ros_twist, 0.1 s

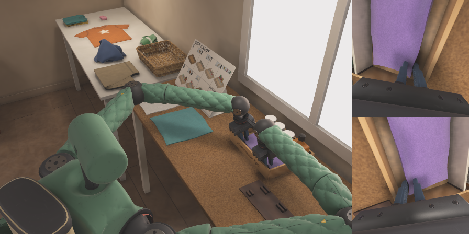R 748 -258 31, 19 -9 -98, 88 -43 21, 16. L 830 -91 30, 19 -9 -98, -88 42 -21, 16. Base. Camera -282 -662 1057, 60 54 -59, 65 -76 -4

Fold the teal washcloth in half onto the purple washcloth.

right_twist: {linear: {x: 0.001, y: -0.006, z: 0.021}, angular: {x: 0.00, y: 0.00, z: 0.00}}
right_gripper: {position: 0.016}
left_twist: {linear: {x: 0.005, y: 0.004, z: 0.023}, angular: {x: 0.00, y: 0.00, z: 0.00}}
left_gripper: {position: 0.016}
cmd_vel: {linear: {x: 0.000, y: 0.000}, angular: {z: 0.00}}
